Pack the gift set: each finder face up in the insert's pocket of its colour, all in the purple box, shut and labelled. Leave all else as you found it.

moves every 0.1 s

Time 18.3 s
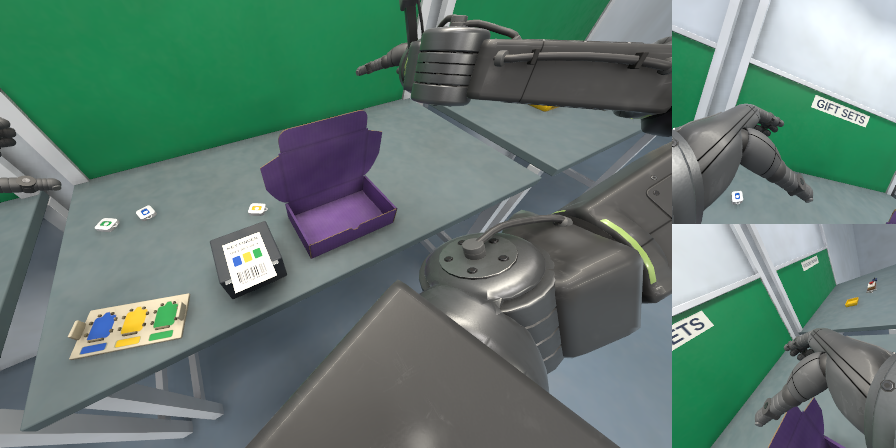C550 R520540372437537569573498568081t513490603i518589604m503590605r489590602l476588586e600528298 L409545310553529580570538440081t513510603i518411604m503411605r489410602l476412586e391588202 E454550

R500499499 L500499499
R500498499 L500498499
R500495499e500496501 L500495499e500496500
R500490498e500490500 L500490498e500491500
R501484498e500484500 L501484498e500485499
R501478498e500479501 L501478498e500479499
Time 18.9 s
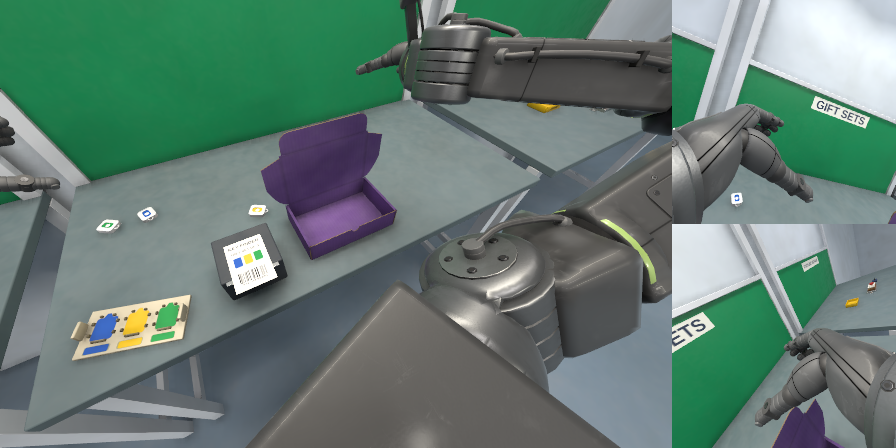C550 R520540372437537569573498568081t513490603i518589604m503590605r489590602l476588586e600528298 L409544310553529580570538440081t513510603i518411604m503411605r489410602l476412586e391588202 E454550

R501473498e500475501 L501473498e500474500
R500468499e499472501 L500468499e499470501
R500467499e499472501 L500467499e499470502
R500467499e499472501 L500467499e499470502
R500469498e500473501 L500470498e500472501
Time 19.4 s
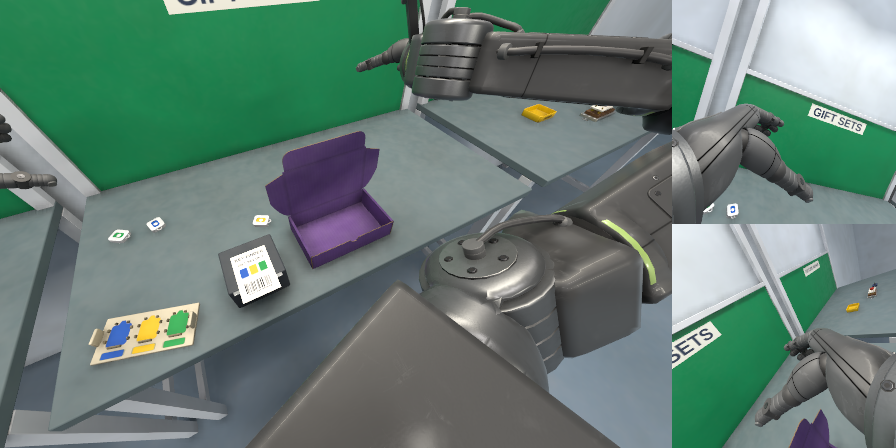C550 R521539372438537569573498568081t513490603i518589604m503590605r489590602l476588586e599528298 L409543310553529580570538440081t513510603i518411604m503411605r489410602l476412586e390587203 E454550

R500470498e500473501 L500471498e500472500
R500473498e500473501 L500473498e500473500
R500472498e500473501 L500472499e500473500
R500473499e500472501 L500473499e500473500
R500471499e500472501 L501472499e500472500
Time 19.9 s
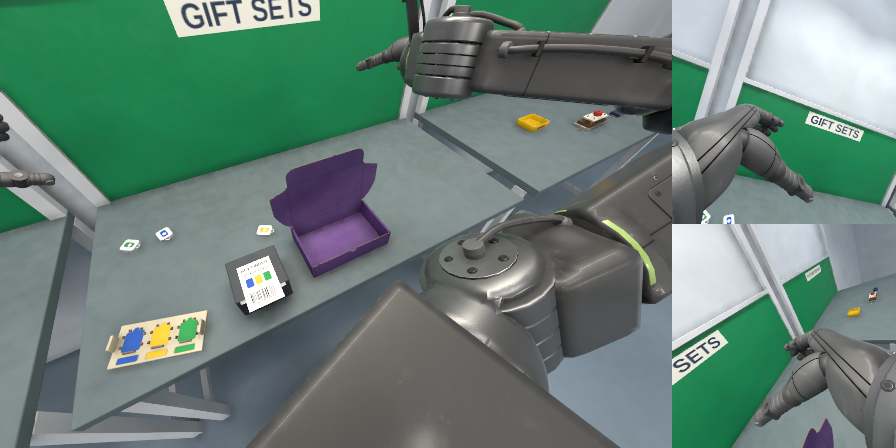C550 R520538371437537569573498568081t513490603i518589604m503590605r489590602l476588586e599528298 L409543310553529580570538440081t513510603i518411604m503411605r489410602l476412586e390587203 E454550

R501472499e500472501 L501473498e500473500
R501471498e500472501 L501471498e500472500
R501470498e500472501 L500470498e500472500
R500471498e500471501 L500471499e500472500
R500471498e499471501 L500471499e500472500
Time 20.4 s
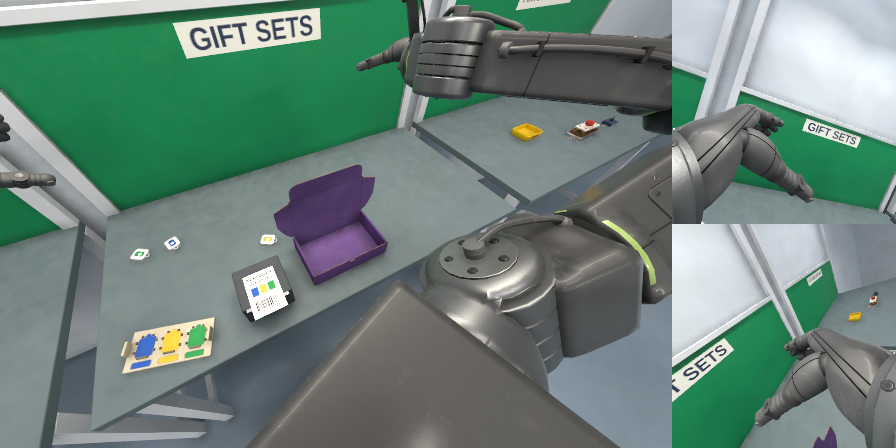C550 R521538372438537569573498568081t513490603i518589604m503590605r489590602l476588586e600528298 L409543309553529580570538440081t513510603i518411604m503411605r489410602l476412586e390587203 E454550

R500471499e499471501 L500471499e500472500
R500470499e500472501 L500471498e500471500
R500471499e500472501 L500471498e500472500
R500471498e500473501 L501472498e500472500
R500472498e500473501 L501472498e500473500
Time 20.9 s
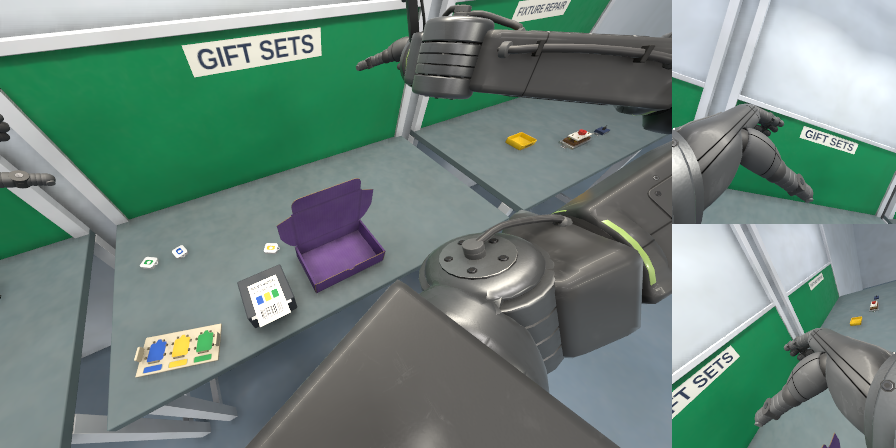C550 R520538372437537569573498568081t513490603i518589604m503590605r489590602l476588586e599528298 L409543309553529580570538440081t513510603i518411604m503411605r489410602l476412586e390587203 E454550

R500472498e500473501 L501472498e500473500
R501473498e500473501 L500472498e500473500
R501473498e500472501 L500472499e500473500
R501471498e500472501 L500472499e500472500
R500472498e499471501 L500473499e500472500
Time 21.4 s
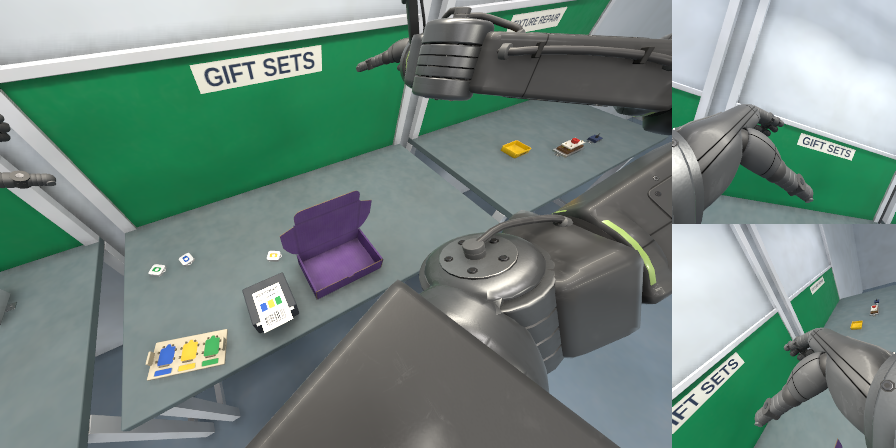C550 R521539371437537569573498568081t513490603i518589604m503590605r489590602l476588586e600528297 L409543310553529580570538440081t513510603i518411604m503411605r489410602l476412586e390587203 E454550

R500475498e499473501 L500475498e501474498
R500480499e500475501 L500480498e501478498
R500485499e500482501 L500485498e501484498
hold
hold
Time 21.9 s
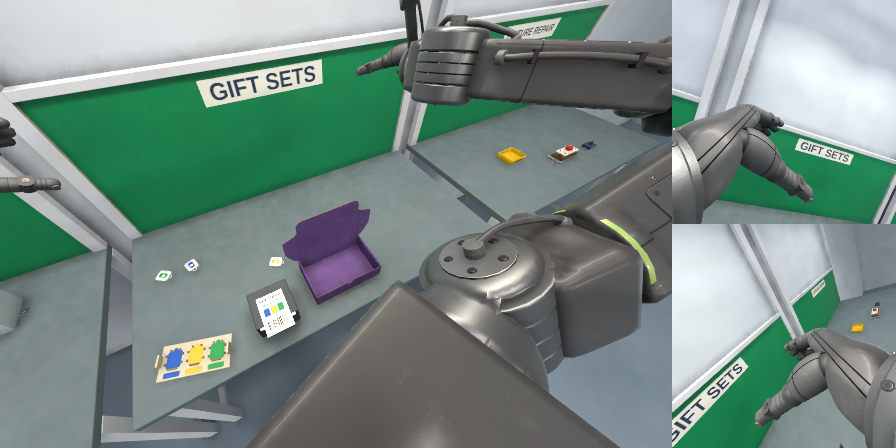C550 R520540372437537569573498568081t513490603i518589604m503590605r489590602l476588586e600528298 L409545310553529580570538440081t513510603i518411604m503411605r489410602l476412586e391588202 E454550

hold
hold
B501500498
B505499489
B510498476
B516497462
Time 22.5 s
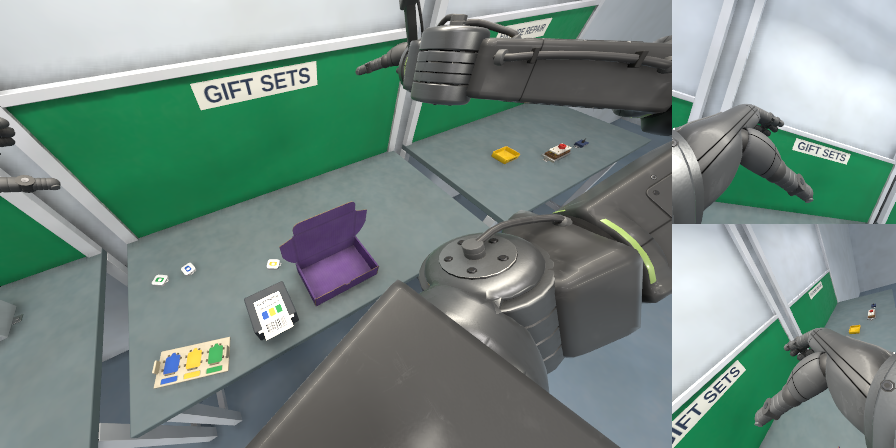C550 R520540372437537569573498568081t513490603i518589604m503590605r489590602l476588586e599528299 L408544310553529580570538440081t513510603i518411604m503411605r489410602l476412586e390588203 E454550

B522497450
B527496440
B530495432
B532493425
B533493421
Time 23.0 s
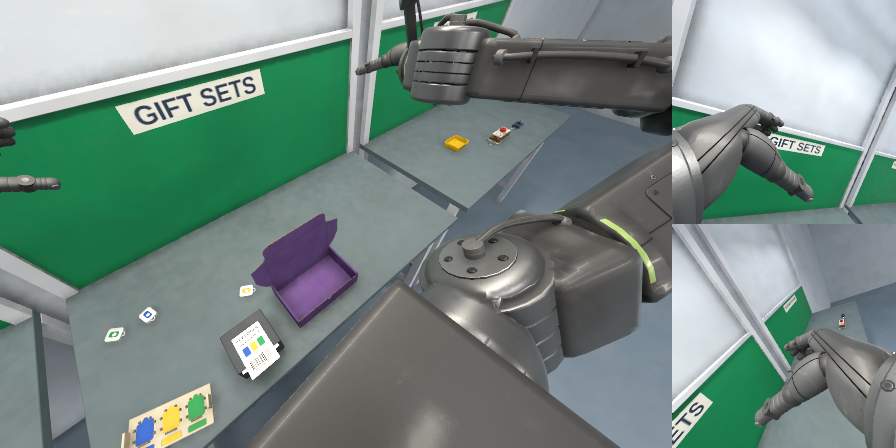C550 R520540372438537569573498568081t513490603i518589604m503590605r489590602l476588586e600528298 L409545310553529580570538440081t513510603i518411604m503411605r489410602l476412586e391588202 E454550

B534493420
B534493422
B532493426
B529494432
B525496440
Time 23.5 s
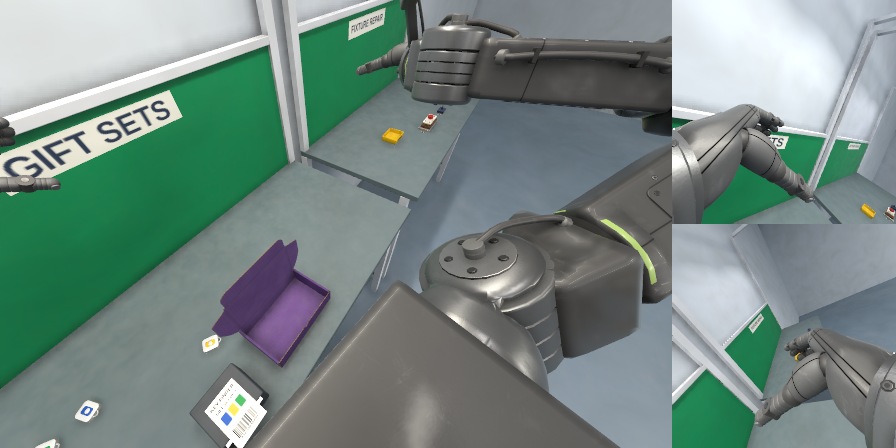C550 R521540371437537569573498568081t513490603i518589604m503590605r489590602l476588586e600528297 L409545309553529580570538440081t513510603i518411604m503411605r489410602l476412586e391588202 E454550

B521497451
B516497463
B511498476
hold
hold
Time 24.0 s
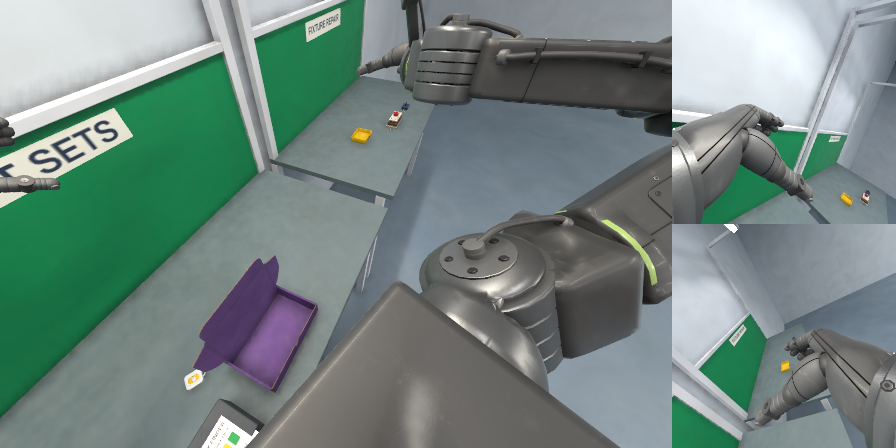C550 R521540371437537569573498568081t513490603i518589604m503590605r489590602l476588586e600528296 L409545309553529580570538440081t513510603i518411604m503411605r489410602l476412586e391588201 E454550

R500498496 L500499496
hold
hold
hold
E502500
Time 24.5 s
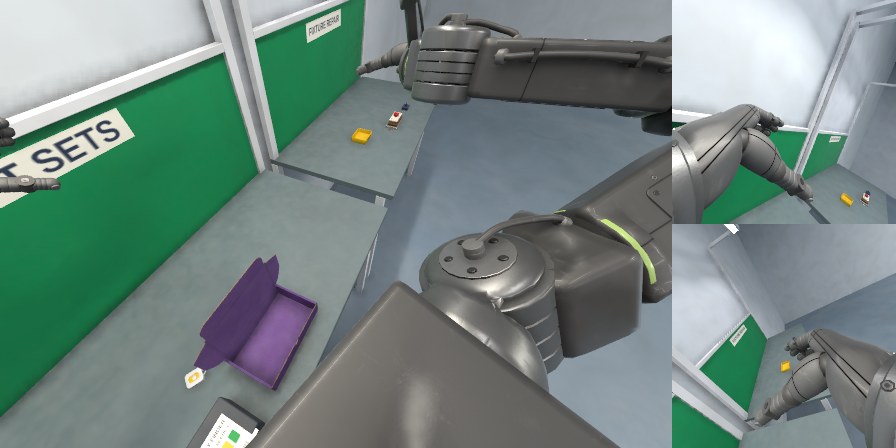C550 R520540372437537569573498568081t513490603i518589604m503590605r489590602l476588586e599528298 L409545310553529580570538440081t513510603i518411604m503411605r489410602l476412586e390588202 E454550

E516502
E543505
E578510
E610513
E635516
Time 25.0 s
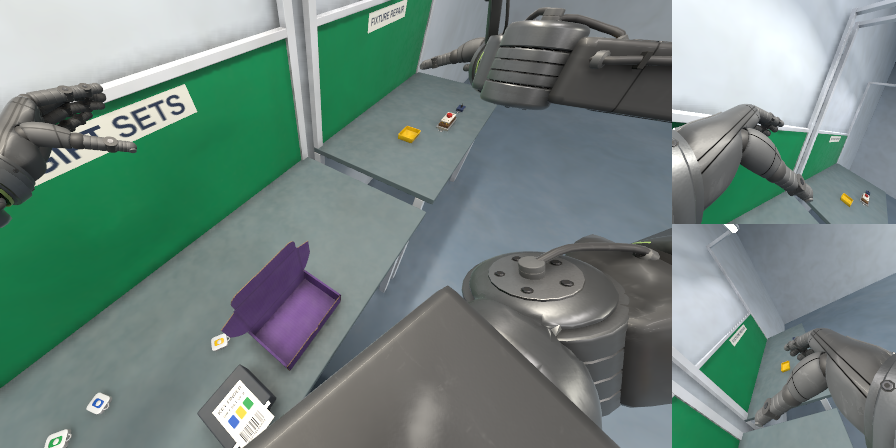C552 R556539362457537582588498547081t513490603i518589604m503590605r489590602l476588586e614527271 L432544330571529564553538424081t513510603i518411604m503411605r489410602l476412586e387587231 E469552

E647518
E646518
E631516
E605513
E569508
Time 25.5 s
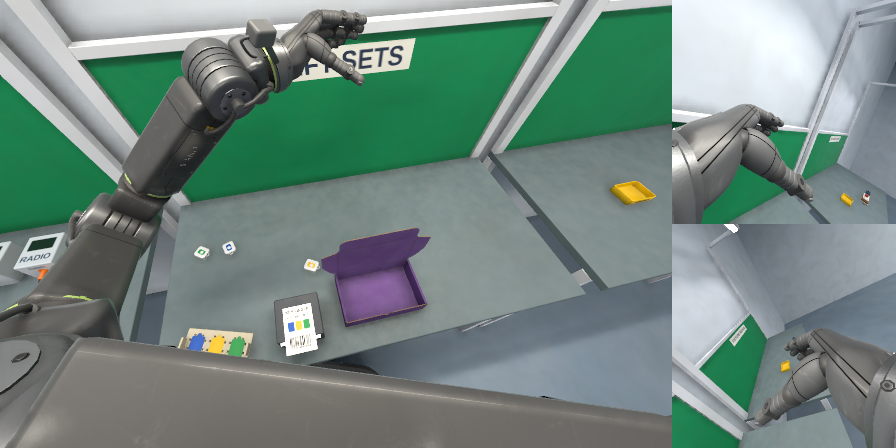C556 R626538300516537591599498483081t513490603i518589604m503590605r489590602l476588586e615526193 L508542351595529507495538408081t513510603i518411604m503411605r489410602l476412586e412586300 E507556

hold
hold
hold
hold
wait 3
Lm500502500
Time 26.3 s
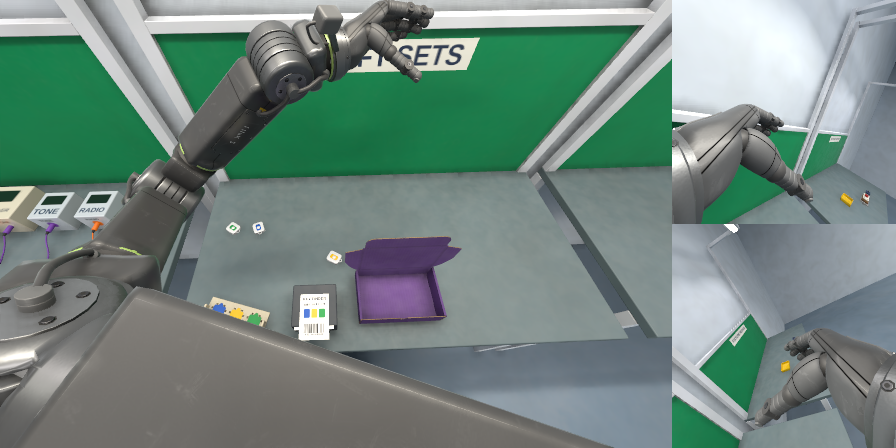C558 R636537277532537587594498466081t513490603i518589604m503590605r489590602l476588586e607525173 L530542348595529490479538410081t513510603i518411604m503411605r489410602l476412586e426585315 E517557

Li498500500m500517498r500511501l500503502
Li496500500m500540486r500539494l501520506
Li496500500m501547466r501551474l505547495
Li497500500m502533462r502540458l506551471
Lm502513472r502518462l504532461
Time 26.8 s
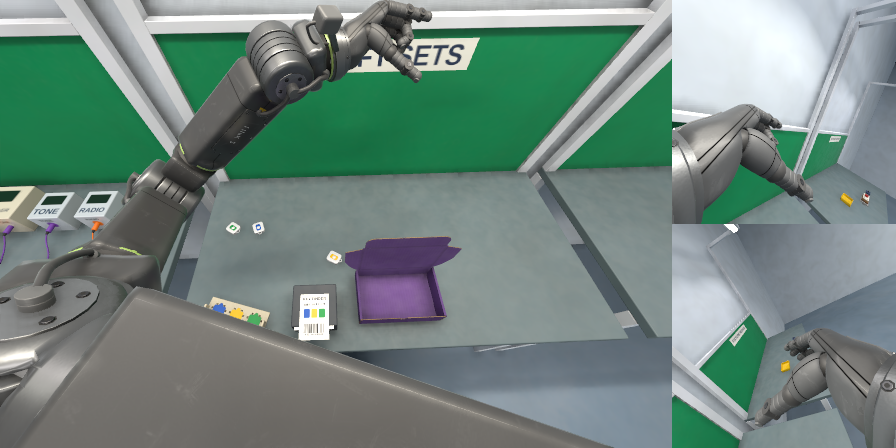C558 R636537277532537587594498466081t513490603i518589604m503590605r489590602l476588586e607525173 L530542348595529490479538410061t513510603i513411604m505462569r491465569l482466571e426585315 E517557

Lr500504479l501508470
Lm500500496r501501493l500500489
Lt500499500i500501500r500500497l500499496
L495504501495499498500t500494501i500506501
L491510503487498496500t500488501i500511501
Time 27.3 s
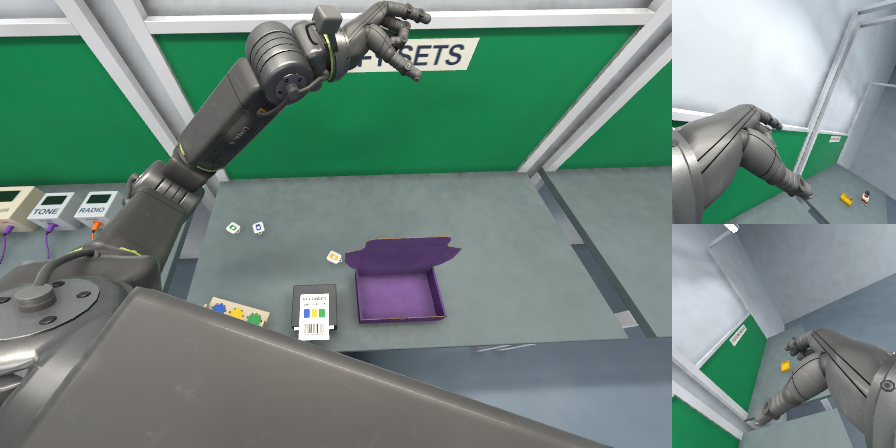C558 R636537277532537587594498466081t513490603i518589604m503590605r489590602l476588586e607525173 L530542348595528490479537410057t513508604i513414604m505463562r492466556l482468551e426585315 E517557

L484518507477497494500t500485501i500515501
L479525510468496492500t500493501i500508501l501500499
L475531512462495490500t500499500i500501500
L473534513459493488500t500497500i500502500
L472535512458492487500t500488500i500511500m500500499r500500499
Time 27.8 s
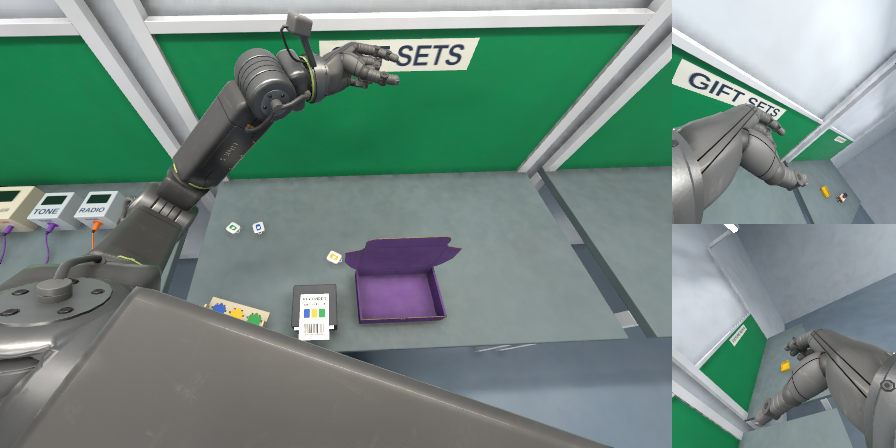C558 R636537277532537587594498466081t513490603i518589604m503590605r489590602l476588586e607525173 L522551352598512487487498401040t513497605i513426605m505463562r491466555l482467550e422592309 E517557

L472535512458491487500t500501500i499500500m500501500r501500500
L471535511459490487500t500500499i500499500m500500501r500500501
L471535511459489487500t500502499m500500501r500500501
L471536510460488487500
L470536509460488487500
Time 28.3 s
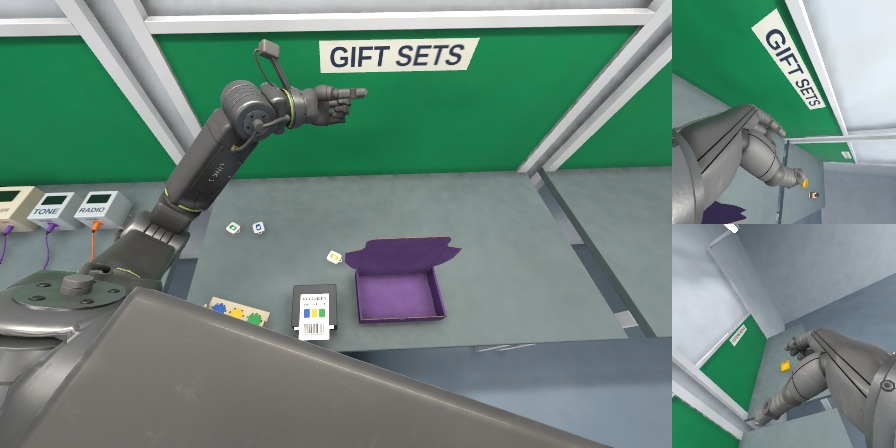C558 R636537277532537587594498466081t513490603i518589604m503590605r489590602l476588586e607525173 L510567358599487503495440420034t513493604i513428606m505463563r492466556l482467550e417600300 E517557

L470536509460487486500
L469536508460486486500
L469536507461485486500
L469536507462484486500e497515478
L469537506462483486500
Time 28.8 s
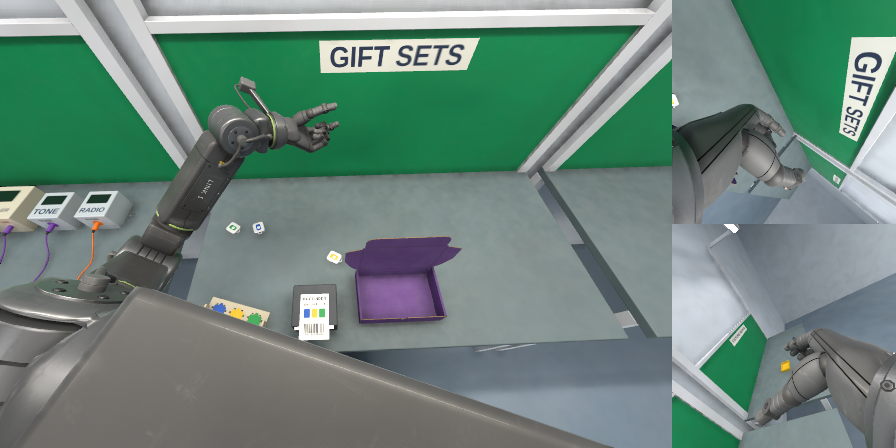C558 R636537277532537587594498466081t513490603i518589604m503590605r489590602l476588586e607525173 L497581363592478533491408462034t513493604i513428606m505463563r492466556l482467550e414606290 E517557

L468537505462482486500
L468537504462481486500
L467536504463480486500
L467536503463479485500
L467536502464479485500
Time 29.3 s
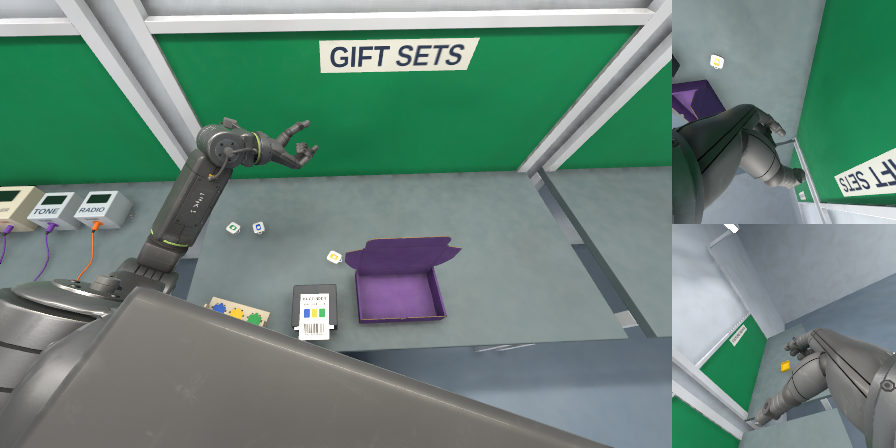C558 R637537277532537587594498466081t513490603i518589604m503590605r489590602l476588586e607525173 L484597366574487566475404509034t513493604i513428606m505463563r492466556l482467550e413611282 E517557

L467536501464478485500
L467536501465478486500
L467535500465477486500e492500488
L466535500466476486500e491498489
L466534499466475486500
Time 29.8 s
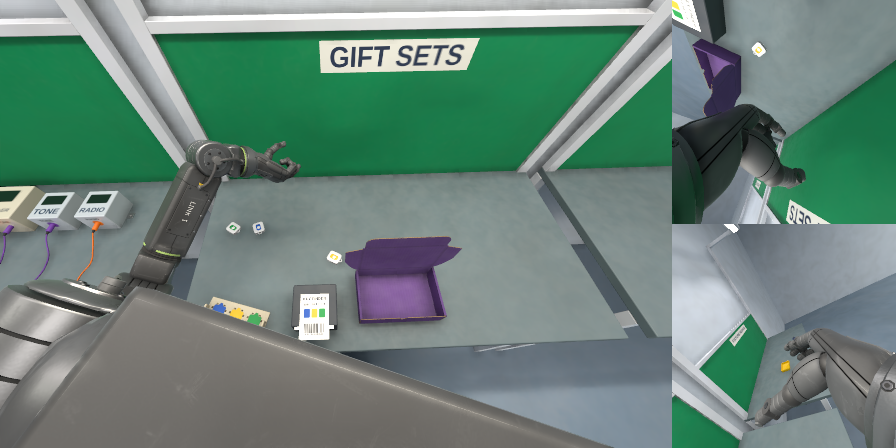C558 R637537277532537587594498466081t513490603i518589604m503590605r489590602l476588586e607525173 L470612367549513586448425541034t513493604i513428606m505463563r492466556l482467550e411613276 E517557

L466534498466475486500e489496492
L466534497467474486500e488495493
L465533497467473486500
L465533497468473486500e493497494
L465532496468473486500e490494496
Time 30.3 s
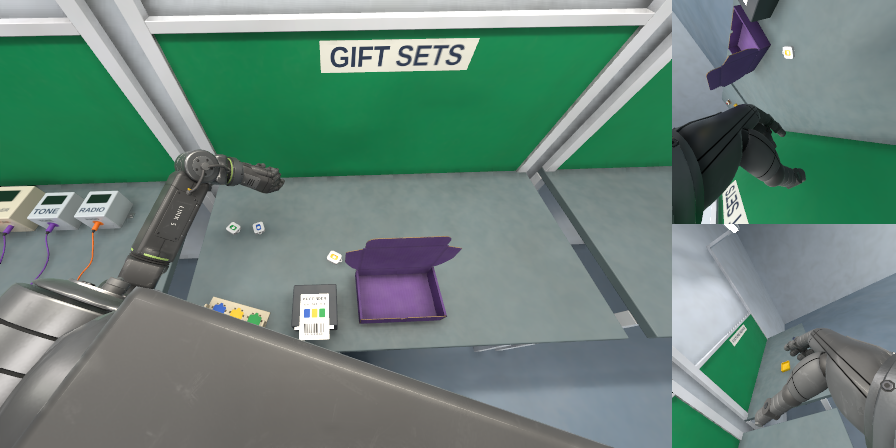C558 R637537277532537587594498466081t513490603i518589604m503590605r489590602l476588586e607525173 L456626367525544586423455545034t513493604i513428606m505463563r492466556l482467550e408611273 E517557

L466531496469472486500e490494496
L465531495469471487500e494497497
L465531495470470487500e499500497
L465530495470470487500
L466529495471469487500e495496500
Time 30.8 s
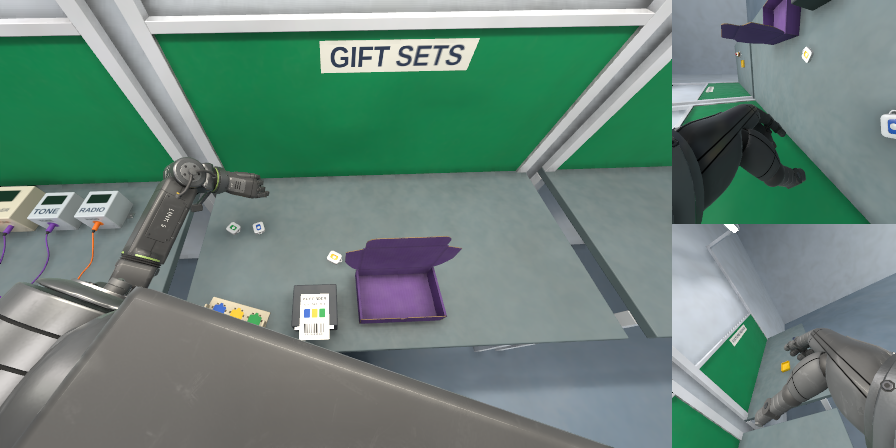C558 R637537277532537587594498466081t513490603i518589604m503590605r489590602l476588586e607525173 L440641365504578563402490518034t513493604i513428606m505463563r492466556l482467550e406610271 E517557

L466529494471469487500e491493501
L465528494472468487500
L464528494473468487500
L464527494474467487500
L465526495474467487500
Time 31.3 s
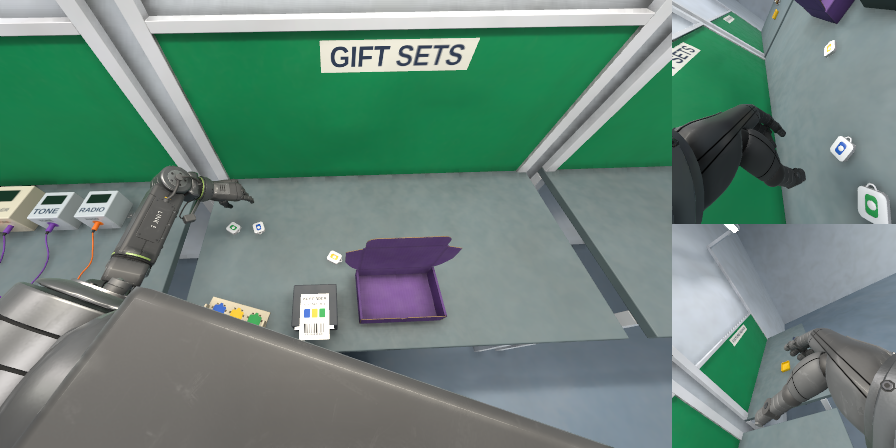C558 R637537277532537587594498466081t513490603i518589604m503590605r489590602l476588586e607525173 L426653362500596529404508473034t513493604i513428606m505463563r492466556l482467550e404609272 E517557

L465526494474466487500
L465525495475466487500
L464525494476465488500
L464524495477465488500
L468522495479468490500
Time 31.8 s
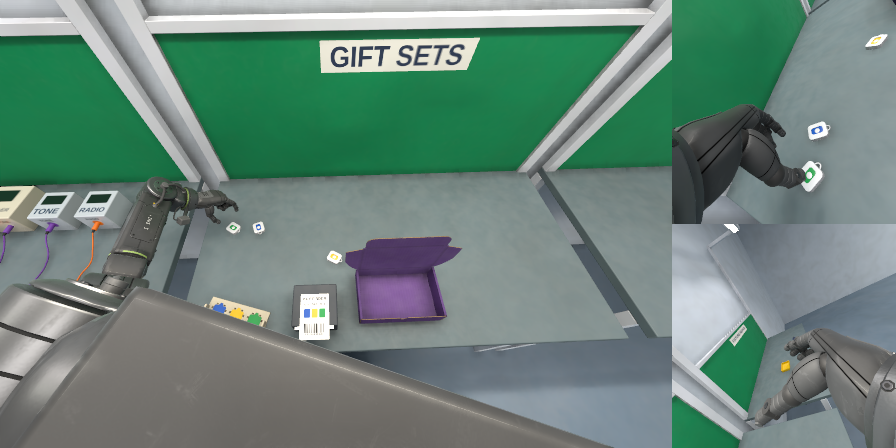C558 R637537277532537587594498466081t513490603i518589604m503590605r489590602l476588586e607525173 L412664359512599496430506429034t513493604i513428606m505463563r492466556l482467550e404608275 E517557

L474518496483474491500
L483511497489483494500
L491505498495491497500
hold
L499500498
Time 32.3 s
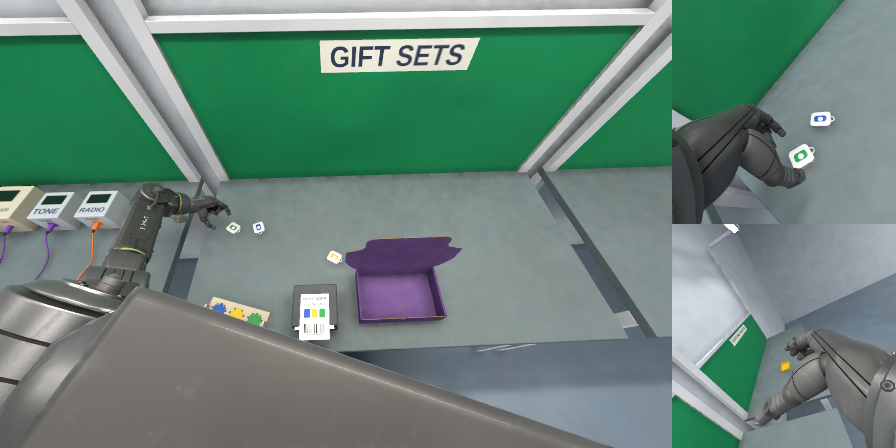C558 R637537277532537587594498466081t513490603i518589604m503590605r489590602l476588586e607525173 L407668358521597487446500416034t513493604i513428606m505463563r492466556l482467550e405607278 E517557

hold
hold
hold
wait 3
L501504500t500499501i500502500
L502509501t500493500i500504500m500500499r500500499
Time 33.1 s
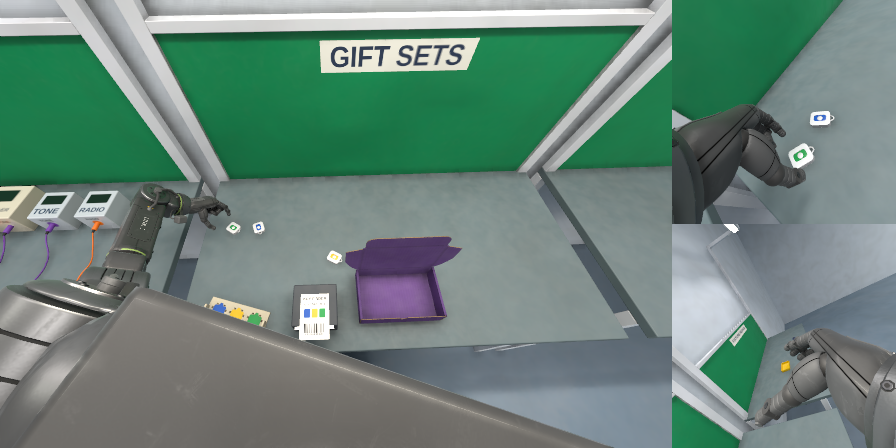C558 R637537277532537587594498466081t513490603i518589604m503590605r489590602l476588586e607525173 L407669358520597487446500416033t513492605i513429606m505463563r492466556l482467550e405607278 E517557

L504517503t500499500i500501500
L505523505t500495500i500504500
L505526506500499501500t500503500i500499500
L505525506m500500501
L504520504
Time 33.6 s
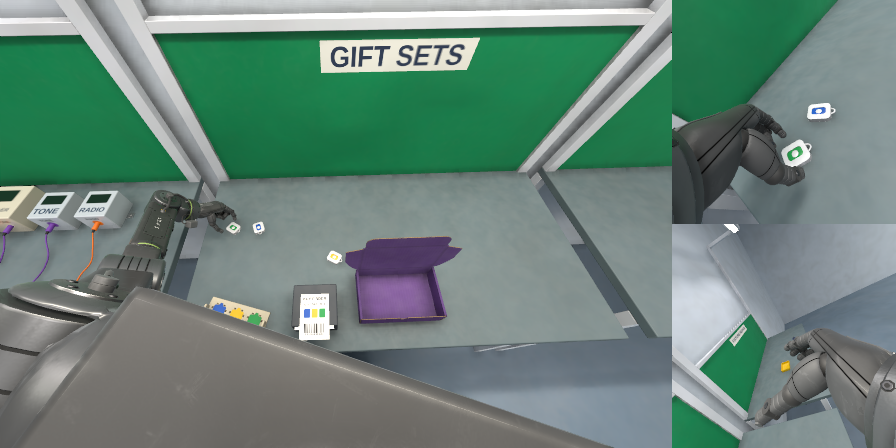C558 R637537277532537587594498466081t513490603i518589604m503590605r489590602l476588586e607525173 L409678360520597487446500416031t513491604i513430606m505463562r492466555l482467550e410607284 E517557

L502515502
L501511500500500500500
L501510499
L501508499
L500506499
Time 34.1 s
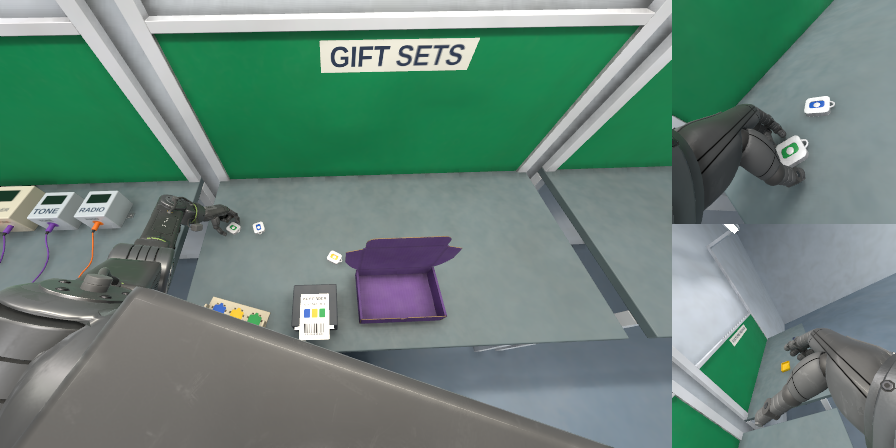C558 R637537277532537587594498466081t513490603i518589604m503590605r489590602l476588586e607525173 L409683360521597487446500416032t513492604i513430606m505463563r492466555l482467550e413606289 E517557

hold
hold
L500500499
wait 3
L500500499
L500501499
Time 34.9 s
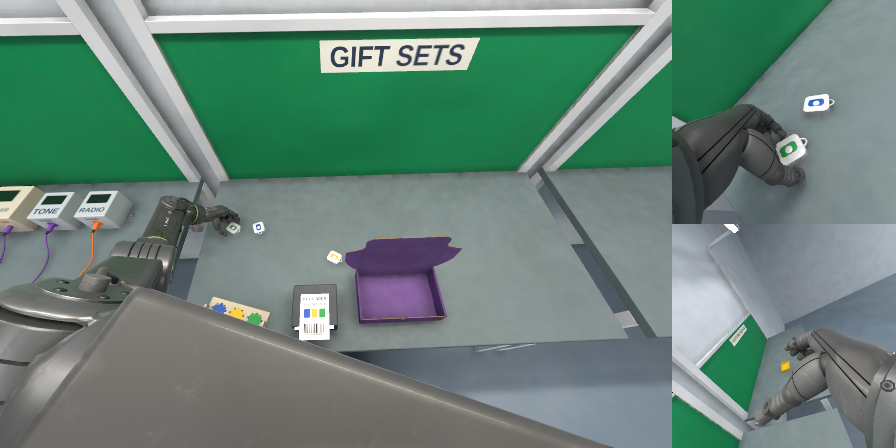C558 R637537277532537587594498466081t513490603i518589604m503590605r489590602l476588586e607525173 L409684360520597487446500416032t513492604i513430606m505463563r492466555l482467550e413606290 E517557

hold
hold
hold
L499500499
L499501499
hold
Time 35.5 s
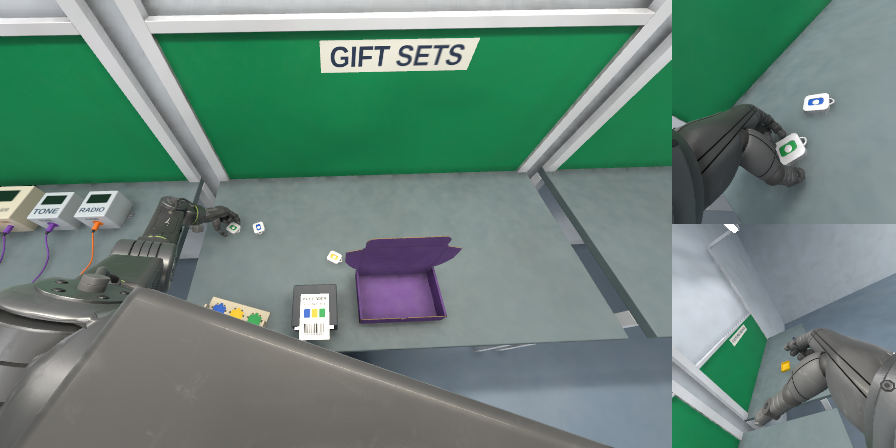C558 R637537277532537587594498466081t513490603i518589604m503590605r489590602l476588586e607525173 L409684360520597487446500416032t513492604i513430606m505463563r492466555l482467550e414606291 E517557

hold
L500500500
hold
hold
hold
L500499499
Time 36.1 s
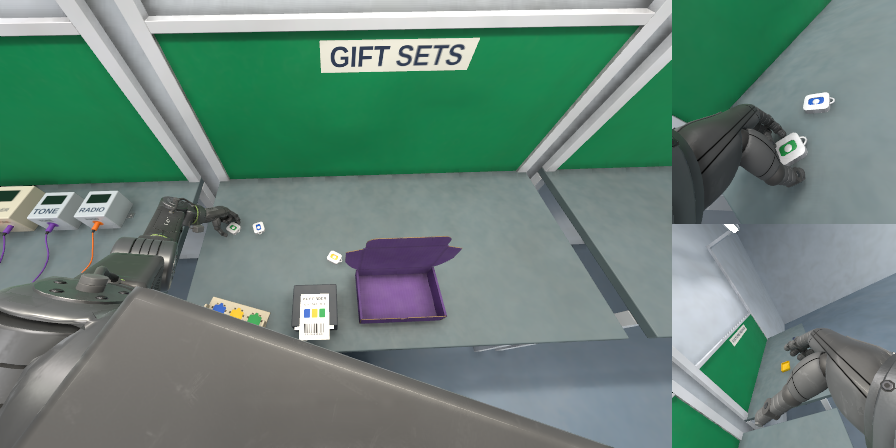C558 R637537277532537587594498466081t513490603i518589604m503590605r489590602l476588586e607525173 L409685360520597487446500416032t513492604i513430606m505463563r492466555l482467550e414605291 E517557

hold
hold
hold
L500500499
L500501499
hold
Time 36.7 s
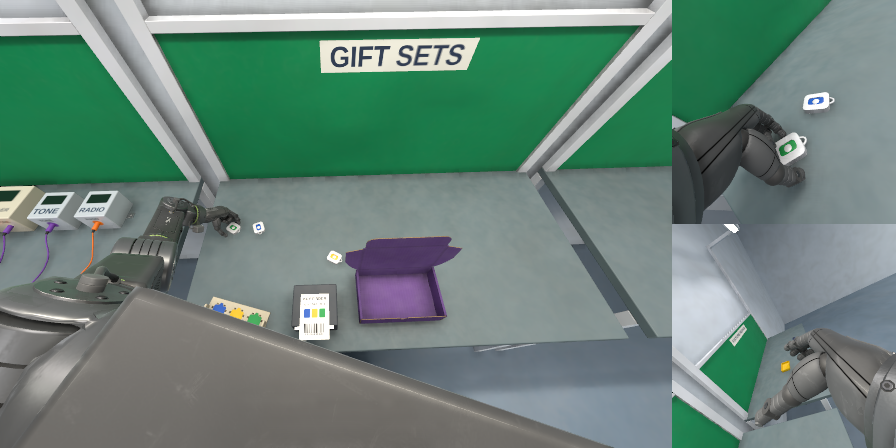C558 R637537277532537587594498466081t513490603i518589604m503590605r489590602l476588586e607525173 L409685360520597487446500416032t513492604i513430606m505463563r492466555l482467550e414605291 E517557

hold
hold
hold
hold
Le494494502
Le491491502
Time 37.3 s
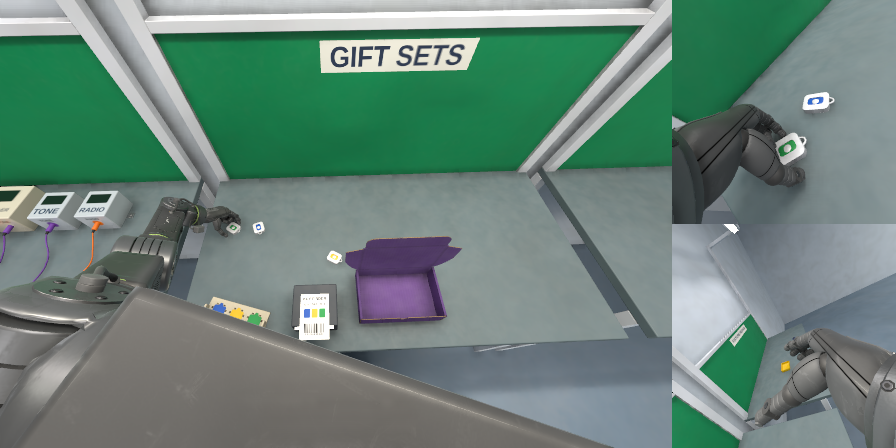C558 R637537277532537587594498466081t513490603i518589604m503590605r489590602l476588586e607525173 L409685360520597487446500416032t513492604i513430606m505463563r492466555l482467550e414605292 E517557

Le489490502
Le490491502
Le491491503
Le492490504
L500500499e493490505
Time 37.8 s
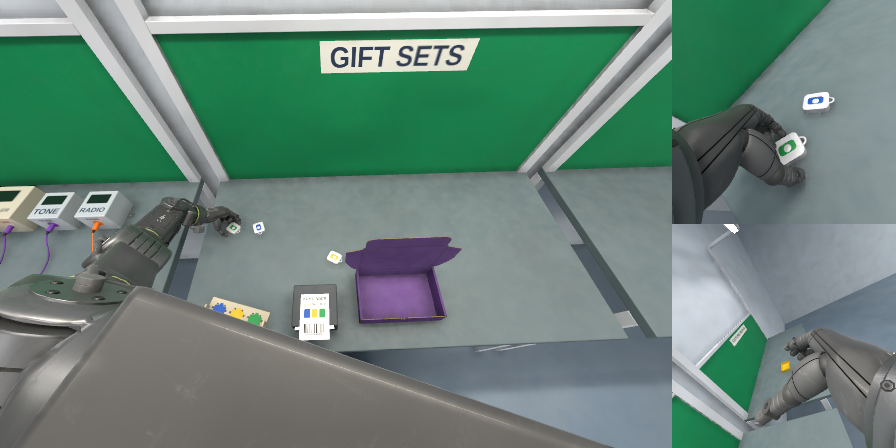C558 R637537277532537587594498466081t513490603i518589604m503590605r489590602l476588586e607525173 L409685360520597487446500416032t513492604i513430606m505463563r492466555l482467550e410601293 E517557

Le494490506
hold
Le496490506
hold
Le498489508
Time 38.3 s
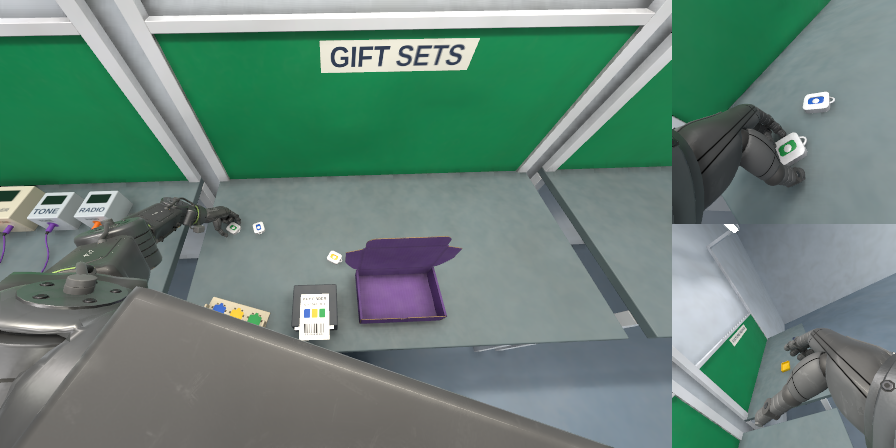C558 R637537277532537587594498466081t513490603i518589604m503590605r489590602l476588586e607525173 L409685360520597487446500416032t513492604i513430606m505463563r492466555l482467550e408597295 E517557

hold
Le500490509
Le501491509
hold
Lt500496500i500503500e503493508
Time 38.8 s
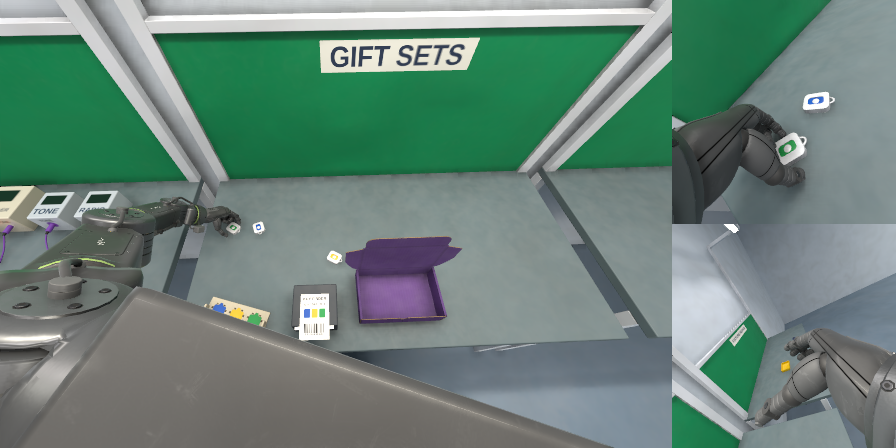C558 R637537277532537587594498466081t513490603i518589604m503590605r489590602l476588586e607525173 L409685360520597487446500416032t513492604i513430606m505463563r492466555l482467550e408594298 E517557

Lt500494500i500504500
L500498500i500504500
L500498501t500496500i500505500
L501498501t500496500i500505500
Lt500496500i500506500
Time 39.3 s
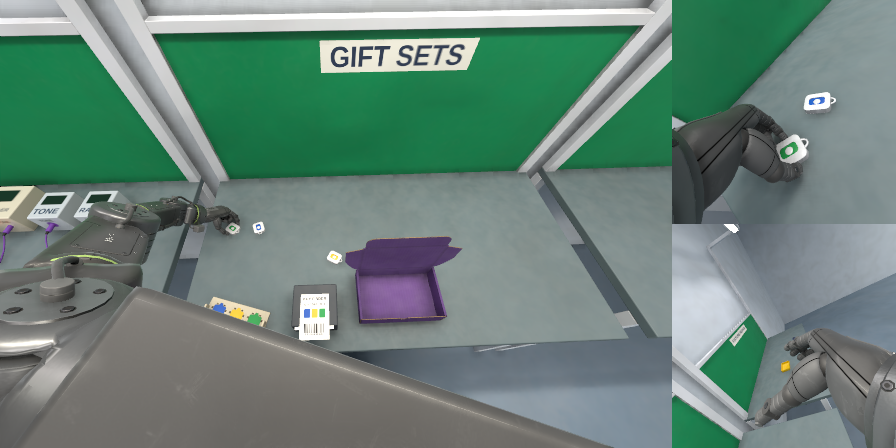C558 R637537277532537587594498466081t513490603i518589604m503590605r489590602l476588586e607525173 L409685361520597487446500416022t513485605i513437606m505463563r492466555l482467550e409593300 E517557

Lt500496500i500506500
Lt500498500i500504499m500500499
Lt500493499i500508498m500500497r500500498l500499499
Ll500500498
L500497499t500491498i501508498m500500497r500500497
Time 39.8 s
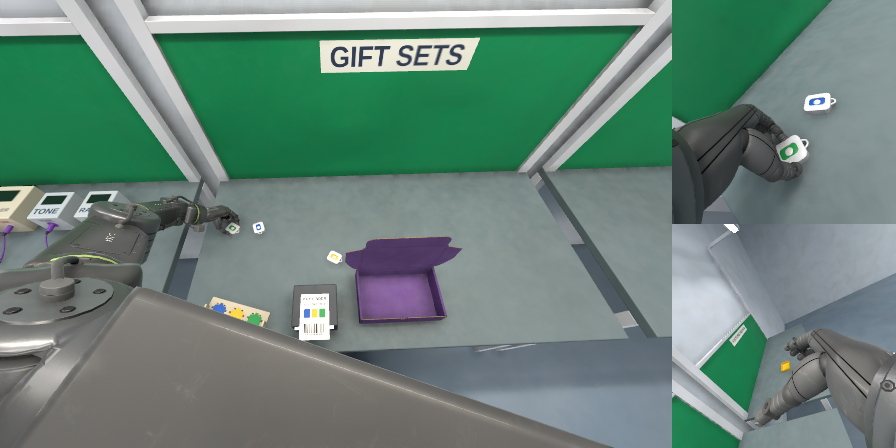C558 R637537277532537587594498466081t513490603i518589604m503590605r489590602l476588586e607525173 L409685361520597487446500416021t513484605i512439605m505463560r492466553l482467548e409592300 E517557

L500490499i501508499m500500497l500500498
L501483496500497500500r500500498l501500498
L504475487499491501500m500500497r500500498
L508472475498483501500r500500498l500500498
L515473460498474500500
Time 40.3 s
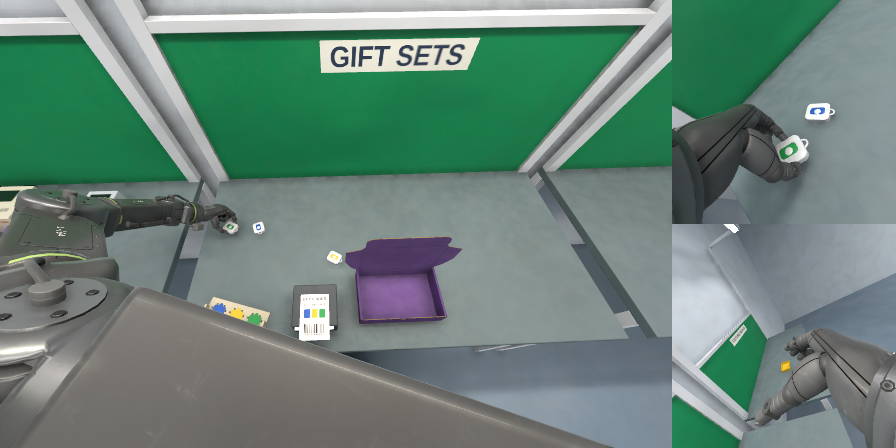C558 R637537277532537587594498466081t513490603i518589604m503590605r489590602l476588586e607525173 L411677357520597488457498410020t513484604i512439606m505463556r492467550l482467546e397580296 E517557

L520478449497468500500t501492499m500499498r500499498
L521484450496469500500
L517489457496474500500l500499499
L514492465497478500500
L512493468497479500500
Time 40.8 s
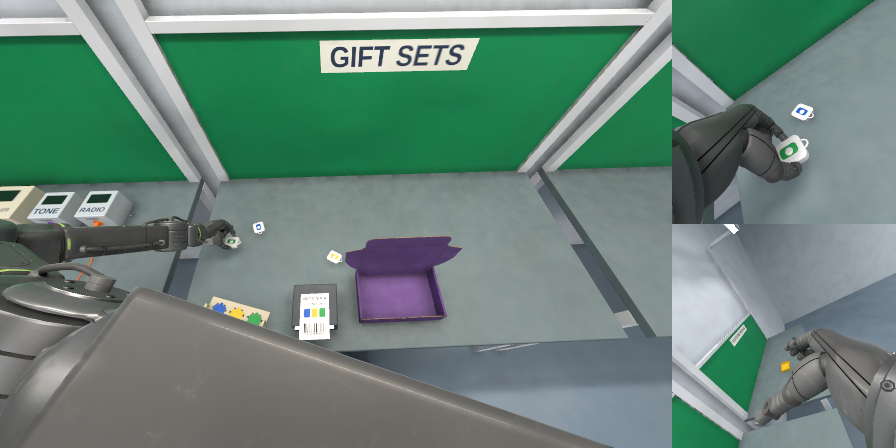C558 R637537277532537587594498466081t513490603i518589604m503590605r489590602l476588586e607525173 L418672340524597493495494400021t513484604i512439606m505462554r492466549l482466544e383571280 E517557

L514492462497473500500t500492499r499499499l500499499
L518492452497467499500
L521492444497462499500
L523493440497460498500
L523495439496459498500
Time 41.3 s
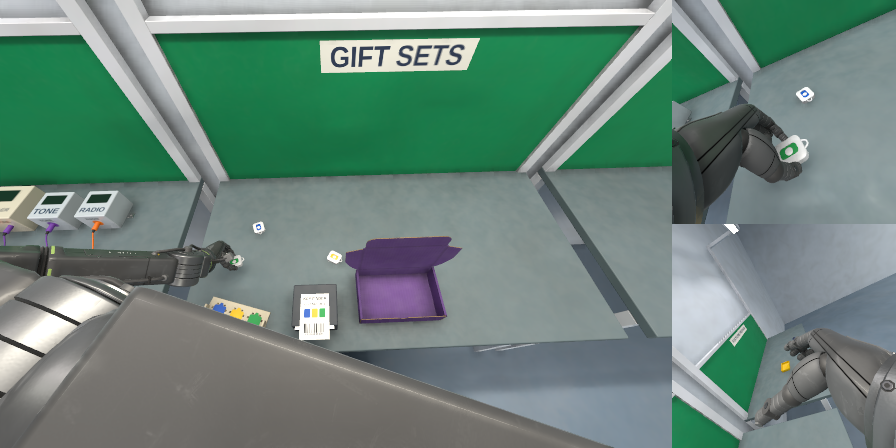C558 R637537277532537587594498466081t513490603i518589604m503590605r489590602l476588586e607525173 L425669320526596501541489409021t513484604i512439606m505462554r491465548l482465543e380569274 E517557

L523498439496459497500
L523500439496459497500
L522502440496460497500
L518503450497467498500
L515503462498475498500e508530476
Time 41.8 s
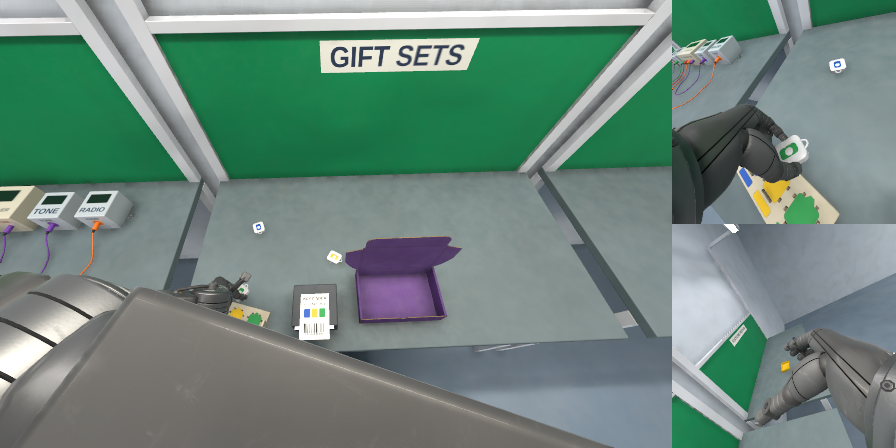C558 R637537277532537587594498466081t513490603i518589604m503590605r489590602l476588586e607525173 L433669299527596510579484441021t512484604i512439606m505462554r491465548l482465543e381580266 E517557

L516504473498483497500e509530468
L518504479499486496500e517540428
L511503479499486498500e529544397
L502504477499484500500e541540387
L498510472499481501500e548531404
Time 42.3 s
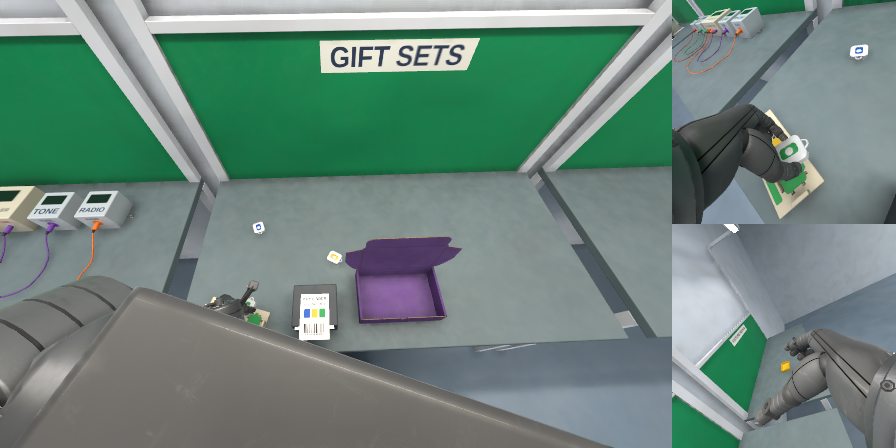C558 R637537277532537587594498466081t513490603i518589604m503590605r489590602l476588586e607525173 L439670289528595515590479463021t512484604i512439606m505462554r491465548l482465543e389595238 E517557

L502517472499482500500e547524429
L505521480500487500500e538518456
L504519490e526513476
L502512497
hold
